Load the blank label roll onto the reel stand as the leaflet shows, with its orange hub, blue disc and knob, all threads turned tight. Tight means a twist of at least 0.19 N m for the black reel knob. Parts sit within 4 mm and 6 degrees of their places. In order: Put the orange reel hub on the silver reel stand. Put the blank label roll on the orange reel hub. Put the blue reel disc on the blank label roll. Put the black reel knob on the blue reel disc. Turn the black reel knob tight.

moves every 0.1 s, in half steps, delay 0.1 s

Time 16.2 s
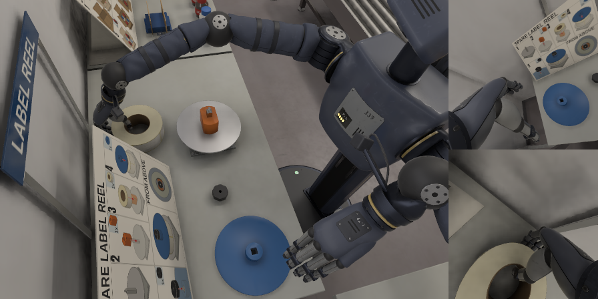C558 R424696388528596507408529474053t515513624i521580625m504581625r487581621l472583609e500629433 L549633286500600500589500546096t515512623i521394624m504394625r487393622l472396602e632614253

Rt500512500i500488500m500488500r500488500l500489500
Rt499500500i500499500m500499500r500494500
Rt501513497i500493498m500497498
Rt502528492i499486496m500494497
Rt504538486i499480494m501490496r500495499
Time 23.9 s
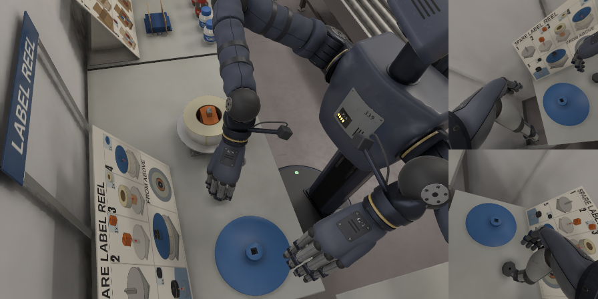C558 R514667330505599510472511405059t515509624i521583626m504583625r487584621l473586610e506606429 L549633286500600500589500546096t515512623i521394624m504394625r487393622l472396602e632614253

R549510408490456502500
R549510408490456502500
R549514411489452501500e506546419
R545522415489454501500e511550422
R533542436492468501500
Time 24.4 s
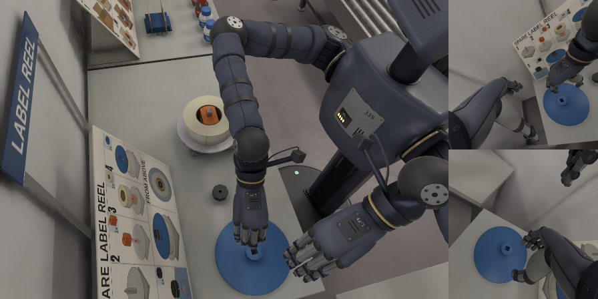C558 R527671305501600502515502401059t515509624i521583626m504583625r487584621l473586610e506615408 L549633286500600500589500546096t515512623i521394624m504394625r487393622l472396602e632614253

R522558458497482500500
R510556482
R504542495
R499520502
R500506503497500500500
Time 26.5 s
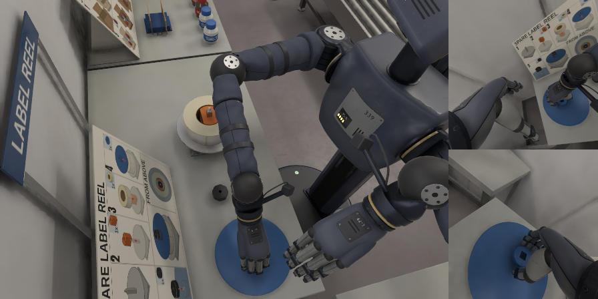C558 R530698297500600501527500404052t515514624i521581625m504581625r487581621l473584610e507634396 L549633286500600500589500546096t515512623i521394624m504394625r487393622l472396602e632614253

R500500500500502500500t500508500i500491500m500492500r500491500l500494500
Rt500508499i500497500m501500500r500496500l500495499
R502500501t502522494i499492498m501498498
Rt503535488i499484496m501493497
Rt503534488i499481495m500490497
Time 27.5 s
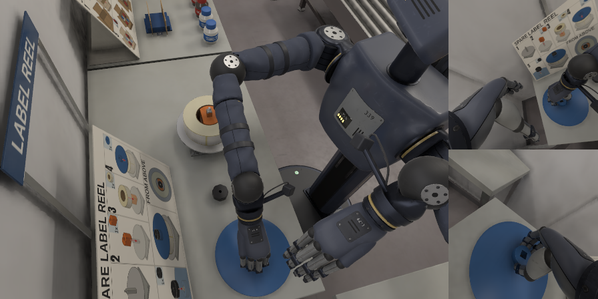C558 R531698297500600500526500403038t515523624i521576625m504576625r487570622l473572609e507634396 L549633286500600500589500546096t515512623i521394624m504394625r487393622l472396602e632614253

R497428510e497460516
R493412523e495450525
R485412545t503533489i499478495e488452548
R477424567500498500500e482462571
R470444585e479474587
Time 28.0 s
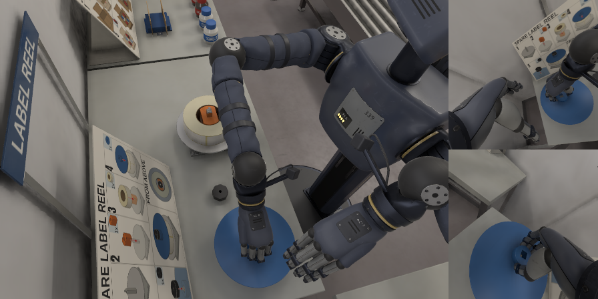C558 R529681302500600500526500403038t515523624i521576625m503576625r487569622l473572609e506624403 L549633286500600500589500546096t515512623i521394624m504394625r487393622l472396602e632614253

R465460594t503531490i499479495m501488497e481480597
R466470599
R466472599t503530490i499480495
R466472599
R464472601t503529491e503502602
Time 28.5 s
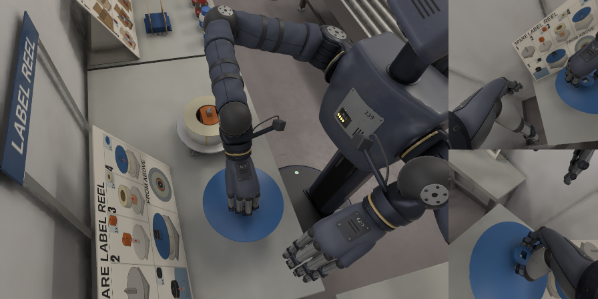C558 R520669326500600500526500404038t515522624i521576625m504576626r487569622l473572609e501620428 L549633286500600500589500546096t515512623i521394624m504394625r487393622l472396602e632614253

R464474601e510500600
R466476599e514508595
R467478601e519512595
R466482602e525514594
R463486602e530516591
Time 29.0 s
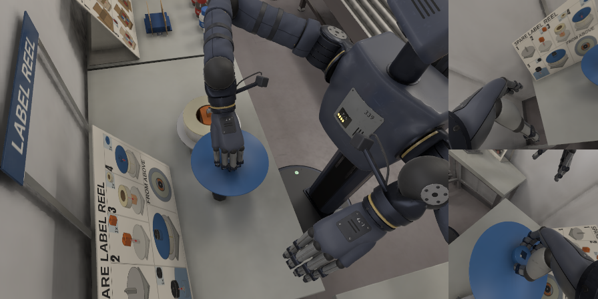C558 R511663353500600500526500404038t515522624i521575625m504575625r487569622l473572609e504622454 L549633286500600500589500546096t515512623i521394624m504394625r487393622l472396602e632614253

R463490602e534520587
R465492604e538522582
R464494601e540518573
R468498594
R472498583
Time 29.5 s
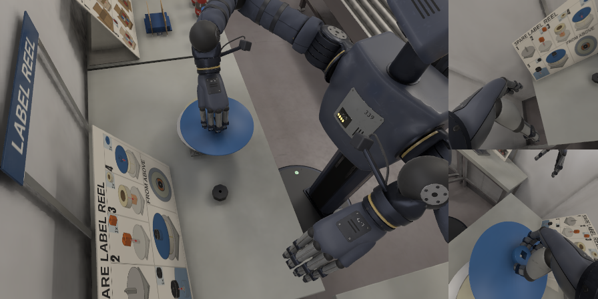C558 R501660380500600500526500404038t516522624i521575625m504575625r487569622l473572609e513627477 L549633286500600500589500546096t515512623i521394624m504394625r487393622l472396602e632614253

R477498562
R484500541
R493500520
hold
hold
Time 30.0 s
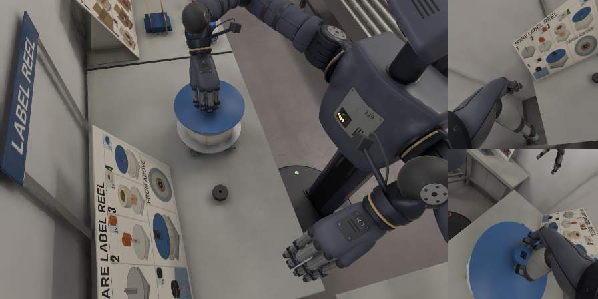C558 R496660395500600500527500404038t516522624i521575625m504575625r487569622l473572609e520630486 L549633286500600500589500546096t515512623i521394624m504394625r487393622l472396602e632614253

hold
R500508500
R498518499500498500500
R501524498
R501522498
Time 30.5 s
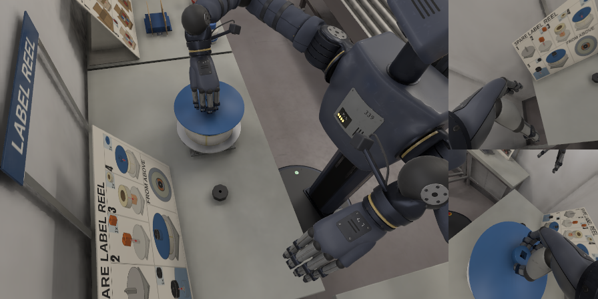C558 R496662395500600501527501404038t516522624i521575625m504575625r487569622l473572609e520631486 L549633286500600500589500546096t515512623i521394624m504394625r487393622l472396602e632614253

R501522498
R500522500499500502500t501529491i500481496
R502522501
R502522501
R500520500
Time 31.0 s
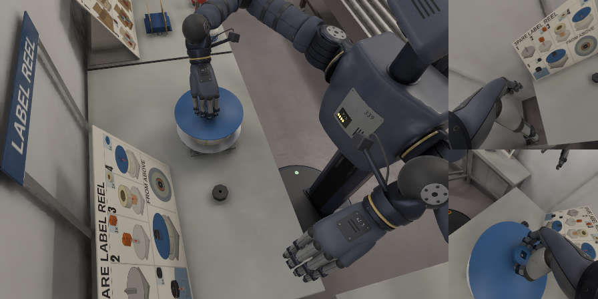C558 R496669394500600500528500404038t515522624i522575625m504575626r487569622l473572609e520633487 L549633286500600500589500546096t515512623i521394624m504394625r487393622l472396602e632614253

R500516500
R500510500
hold
Rt502528492i499482496
hold
R500498500m500489497
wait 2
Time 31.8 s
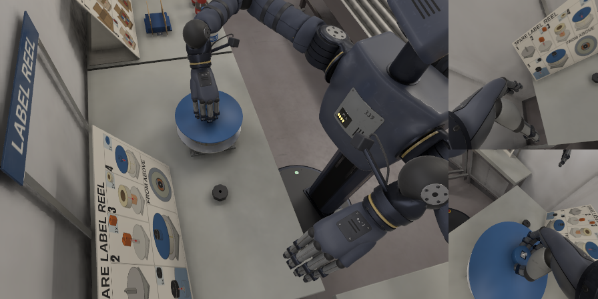C558 R496672394500600500527500404038t515522624i522575626m504575626r487569622l473572609e520634487 L549633286500600500589500546096t515512623i521394624m504394625r487393622l472396602e632614253

hold
R500500500t502524493i499485497m500491497
R500502500t501510498i500494499m500496499
Rt500499500i500501500m500501500
Rt500498500i500502500m500502500r500502500l500502500
Rt500497500i500503500m500503500r500504500l500504500
R500500500t500497500i500504500m500504500r500505500l500505500
Rt500491500i500507500m500506500r500511500l500510500
Rt500493500i499504500m501503500
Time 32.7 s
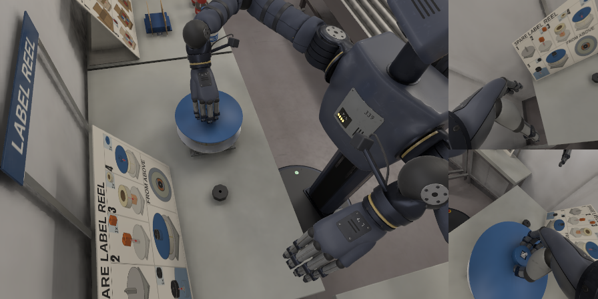C558 R496672394500600500527500404046t515518624i522579626m503579626r487573622l473576609e520634487 L549633286500600500589500546096t515512623i521394624m504394625r487393622l472396602e632614253

Ri499501500l500506500
Rr500503500l500503500
R500484500t500498500i500502500m500502500r500503500l500503500
R501462498i500502500
R503446481500496500500
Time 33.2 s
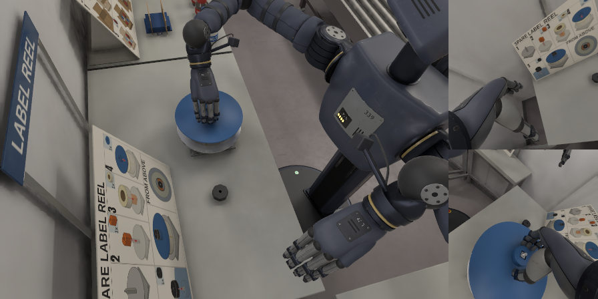C558 R496671394500600500527500404057t515511624i521583626m504583625r487583622l473586609e520634487 L549633286500600500589500546096t515512623i521394624m504394625r487393622l472396602e632614253

R508440457500490500500
R513462429503482500500
R516498406501474498500e448480419
R518522395500470500500
R519526393500472500500
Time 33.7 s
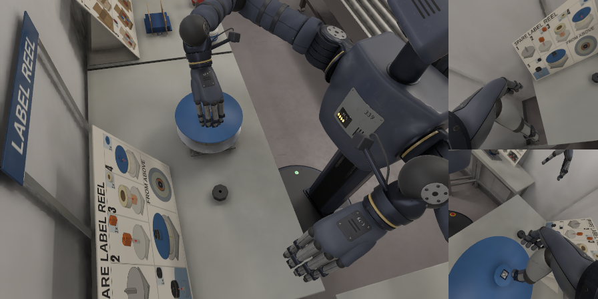C558 R499661381500600501539501408059t515510624i521584626m504584625r487585622l473587609e511629474 L549633286500600500589500546096t515512623i521394624m504394625r487393622l472396602e632614253

R521528395500472500500
R521528395497472500500e466502395
R520530396497472500500e474502394
R520534399500472500500
R516550419500478500500
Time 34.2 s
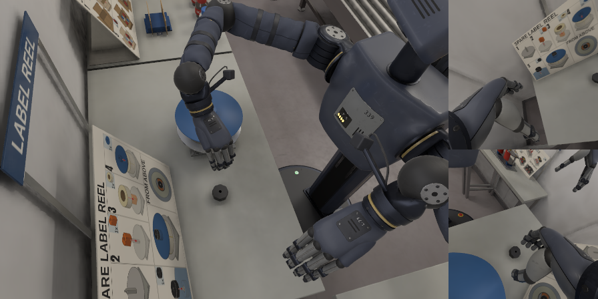C558 R504668352500600500562500422059t515510624i521584626m504584625r487585622l473587609e501629446 L549633286500600500589500546096t515512623i521394624m504394625r487393622l472396602e632614253

R510566445499486502500
R505564473
R502548491
R502526501498500499500
R502510501
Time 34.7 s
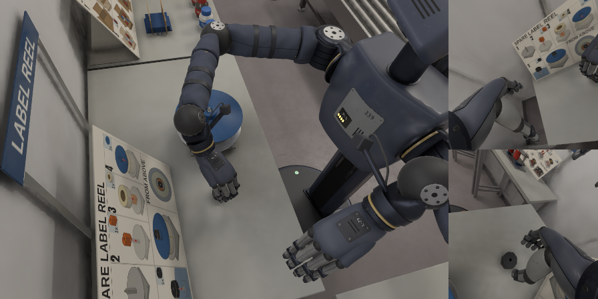C558 R506683339500600501571501429059t515510624i521584626m504584625r487585622l473587609e499636431 L549633286500600500589500546096t515512623i521394624m504394625r487393622l472396602e632614253

R500502500
hold
hold
R499522502e500502500
R500546500
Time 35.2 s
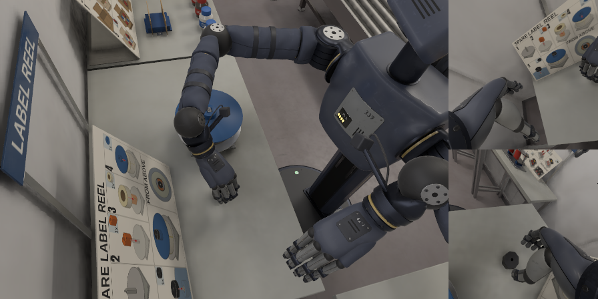C558 R507685339500600500571500430059t515510624i521584626m504584625r487585622l473587609e499637431 L549633286500600500589500546096t515512623i521394624m504394625r487393622l472396602e632614253

R502554501
R502546501t500502500i500498500m500498500r500498500l500498500
R500540500t501506500
R500534500t500502500i500498500
R500520500t500505500i500498500m500498500
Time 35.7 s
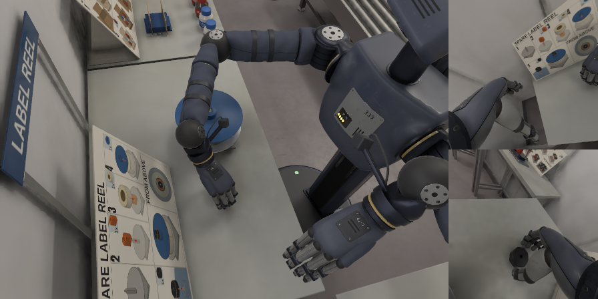C558 R507697339501600500571500430054t515513624i521583626m504583625r487583622l473585609e499643431 L549633286500600500589500546096t515512623i521394624m504394625r487393622l472396602e632614253

Rt500499500i500499500m500499500
hold
hold
Rt500508500i500492500m500491500r500492500l500491500
Rt500504500i500498500m500499500r500493500l500493500
Rt501516498i500492499m500496499r500493500l500494500
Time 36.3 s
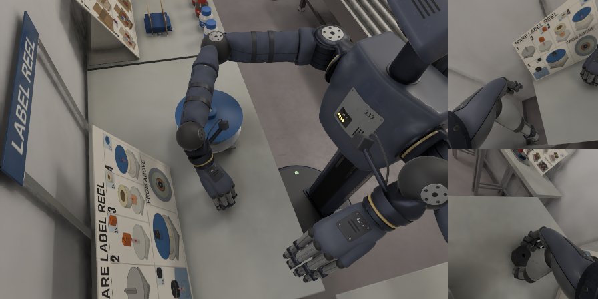C558 R507699339500600500571500430046t515516624i521577626m504577626r487579622l473579609e499644431 L549633286500600500589500546096t515512623i521394624m504394625r487393622l472396602e632614253

Rt500504500i500494500m500494500r500495500l500495500
Rt500497500i500499500m500495500r500495500
Rt500507499i500496499m500499499r500498500l500498500
Rt502525494i500490498m500498499
Rt504538488i499483496m500494498
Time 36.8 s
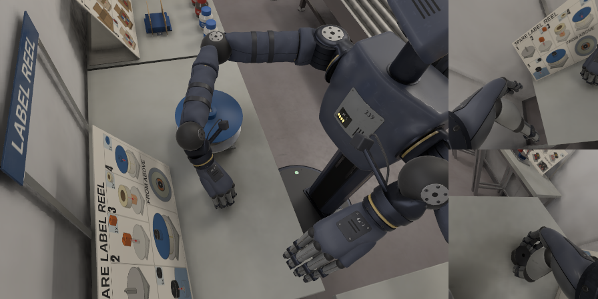C558 R507699339500600500571500430041t515519624i521576625m504575625r487572622l473573609e499644431 L549633286500600500589500546096t515512623i521394624m504394625r487393622l472396602e632614253

R500496500t504537487i499480495m500491497
R502478501i499476495m500488497r500498500l500498500
R499456504t503533489e499472504 Le500500500
R497434516500492500500t503531489i499477495
R494420532500484500500t503529490i499479495m501489497
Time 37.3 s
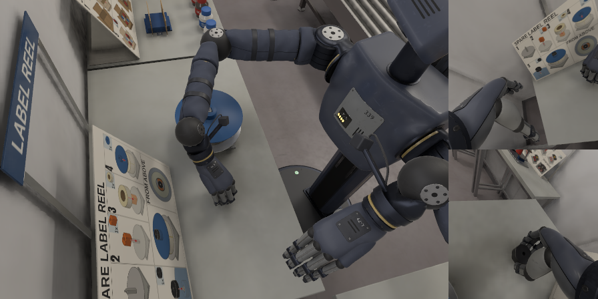C558 R506693340500600500571500430038t515523624i521577626m503576625r487570622l472572609e499641432 L549633286500600500589500546096t515512623i521394624m504394625r487393622l472396602e632614253

R489420553500468500500t502526492i499482496m501491498
R486428572500454500500t502523493i500484497m501492498
R483434582500448500500t502522494e504472527
R482438587501448498500t502521494e503472524
R483442588503446500500e505476525
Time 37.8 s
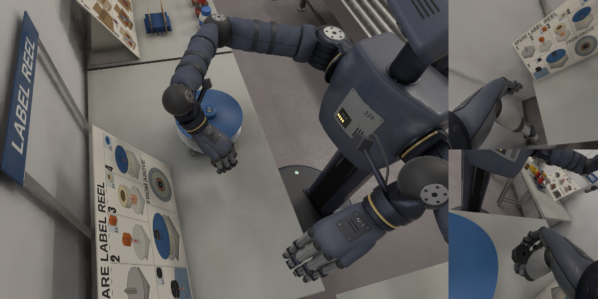C558 R503673357500600500591500459039t515523624i521577626m504576625r487570622l472572609e499634438 L549633286500600500589500546096t515512623i521394624m504394625r487393622l472396602e632614253

R484446591503446500500t501520495i499485497e505480525
R480456595501446498500e505486528
R478466597501446498500t502522494i499484497e507486532
R481480594503448500500e510476537
R484490584502456501500t502525493i499484497e516446537
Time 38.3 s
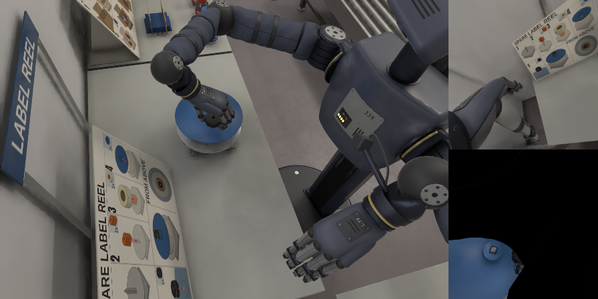C558 R498661381500600500600500507039t515522624i521577626m504576625r487570622l472572609e501629446 L549633286500600500589500546096t515512623i521394624m504394625r487393622l472396602e632614253

R488494563501468498500i499483497e520438532
R492498543501478498500t503526493e516454521
R495500522e508478509
R496500507502496501500e503492503
hold
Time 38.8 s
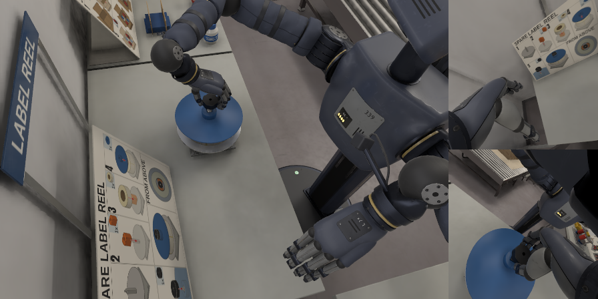C558 R495660394500600500596500529039t515522624i521577626m504576625r487570622l472572609e504618453 L549633286500600500589500546096t515512623i521394624m504394625r487393622l472396602e632614253

Rt502524493
hold
hold
R498510499
R497520497
R498518499
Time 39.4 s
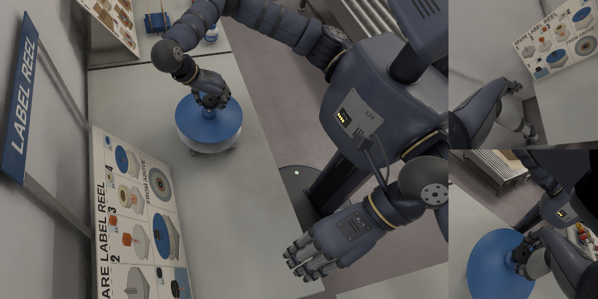C558 R495661394500600500596500529039t515522624i521577626m504576625r487570622l472572609e504618453 L549633286500600500589500546096t515512623i521394624m504394625r487393622l472396602e632614253

R500512500
R502510501
R502510501
R500506500
R500502500
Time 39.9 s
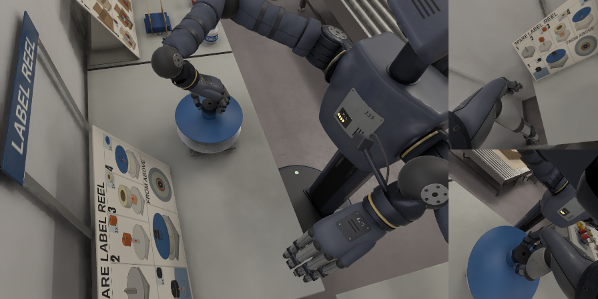C558 R495665394500600500596500529039t515522624i521577626m504576625r487570622l472572609e504620453 L549633286500600500589500546096t515512623i521394624m504394625r487393622l472396602e632614253

R500502500t502523494i499484497
hold
R500502500500508500500t502522494i500485497m500493498
R500502500500546500500t501520495i500486497e508500528
R500502503499588502500t501518496m500494499
R500502503499608502500i499487498e530506583
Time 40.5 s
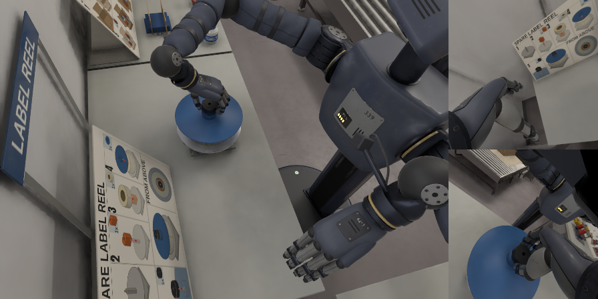C558 R495665394500600501599500516039t515522624i522577625m504576625r487570622l472572609e505620455 L549633286500600500589500546096t515512623i521394624m504394625r487393622l472396602e632614253

R500502503500612500500
R500502500500614500500e546510591
R500502500500614500500
R500500500499614502500
R500502500499612502500e558516577
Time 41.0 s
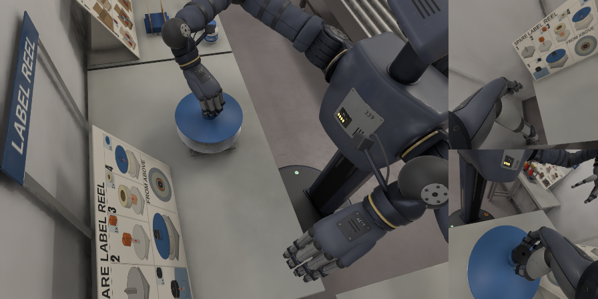C558 R495665394500600501566501425039t515522624i522576625m504576625r487570622l472572609e515623477 L549633286500600500589500546096t515512623i521394624m504394625r487393622l472396602e632614253

R500502500499604502500
R498500499499598502500
R498502499500594500500
R498502499500592500500t502518496i499488498m501495499e517496514
R498502499500590500500
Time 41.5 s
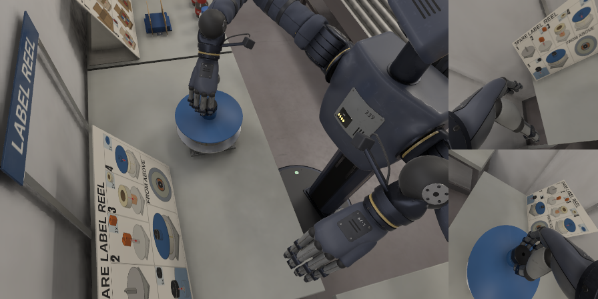C558 R496665394500600501477501403039t515521624i522576625m504575625r487570622l472572609e526626492 L549633286500600500589500546096t515512623i521394624m504394625r487393622l472396602e632614253

R498500499500592500500i499489498
R498500499500594500500e480462470
R498502499500598500500
R500500497502604501500
R498500496502608501500
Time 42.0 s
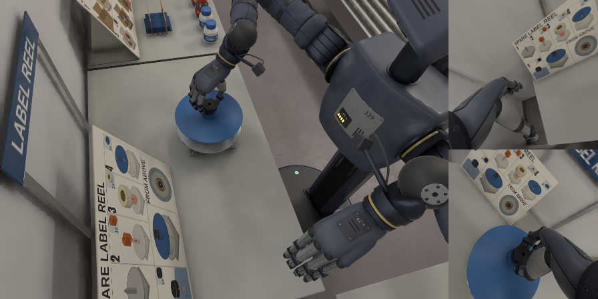C558 R496665394500600500412500453040t516521624i521576625m505576625r487570622l472572609e524619487 L549633286500600500589500546096t515512623i521394624m504394625r487393622l472396602e632614253

R497502497500610500500
R497502497500584500500t501509498i499495499m500498499
R498502499500542500500t501500500i500501500m500501500
Rt501499500i500502500m500502500r500502500l500502500
Rt502498500i500503500m500503500r500504500l500504500
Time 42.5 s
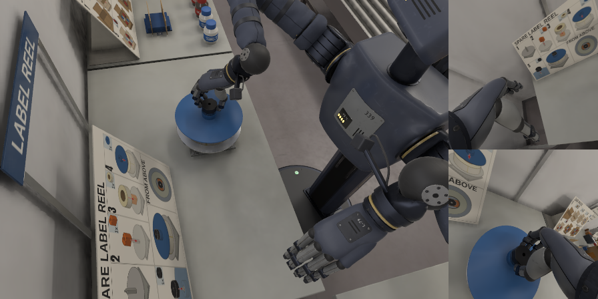C558 R496665393499600500404499528041t514520624i521577625m504576625r487570622l472572609e514607467 L549633286500600500589500546096t515512623i521394624m504394625r487393622l472396602e632614253

R499502502501500498500t501497500i500504500m500504500r500505500l500505500
Rt501494500i500504500m500504500r500509500l500508500
Rt500494500i500501500m500501500l500507500
R500500500500482500500t500497500l500505500
R502500501498440499500e523526559
